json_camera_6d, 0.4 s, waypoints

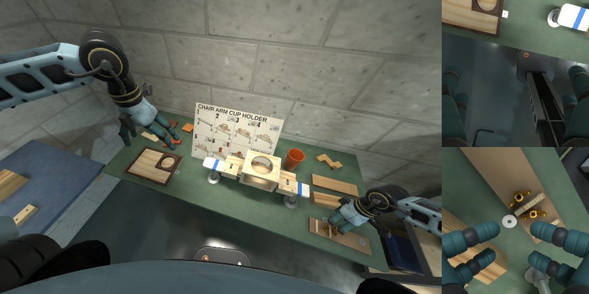R 452 287 578, -6 66 75, -83 39 -40, 27, tips 19 -22 109, 19 21 109, -19 21 109, -19 -30 115. L -202 -21 430, 0 62 78, 99 8 -7, 112, tips 19 66 131, 19 -66 131, -19 -66 131, -19 66 131. Base. Camera 697, 0 -62 -78
{"right": {"position": [0.452, 0.287, 0.578], "rotation": [0.553, 0.648, -0.523, -0.831, 0.386, -0.400], "gripper": 0.027, "thumb": [0.019, -0.022, 0.109], "index": [0.019, 0.021, 0.109], "middle": [-0.019, 0.021, 0.109], "ring": [-0.019, -0.030, 0.115]}, "left": {"position": [-0.202, -0.021, 0.430], "rotation": [0.105, -0.779, 0.618, 0.994, 0.082, -0.066], "gripper": 0.112, "thumb": [0.019, 0.066, 0.131], "index": [0.019, -0.066, 0.131], "middle": [-0.019, -0.066, 0.131], "ring": [-0.019, 0.066, 0.131]}, "base": [0.000, 0.000, 0.000]}

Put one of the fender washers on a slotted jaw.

{"right": {"position": [0.454, 0.281, 0.595], "rotation": [0.173, 0.809, -0.561, -0.984, 0.113, -0.141], "gripper": 0.021, "thumb": [0.019, -0.020, 0.108], "index": [0.019, 0.019, 0.108], "middle": [-0.019, 0.019, 0.108], "ring": [-0.019, -0.024, 0.110]}, "left": {"position": [-0.201, -0.021, 0.430], "rotation": [0.105, -0.779, 0.618, 0.994, 0.082, -0.067], "gripper": 0.112, "thumb": [0.019, 0.066, 0.131], "index": [0.019, -0.066, 0.131], "middle": [-0.019, -0.066, 0.131], "ring": [-0.019, 0.066, 0.131]}, "base": [0.000, 0.000, 0.000]}
